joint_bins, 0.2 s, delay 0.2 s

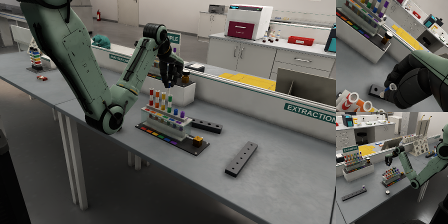R joints -13 15 124 -1 -100 1, 589 137 224, 3 1 -100, 98 20 3, 4, tips 20 44 148, 31 67 150, 8 66 149, -14 52 67. Torso joints 705. Base. Camera -93 -591 587, 61 65 -45, 74 -66 5

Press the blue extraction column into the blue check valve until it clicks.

143 120 138 137 126 118 0 128 128 128 128 128 128 128 128 128 128 128 128 128 128 128 128
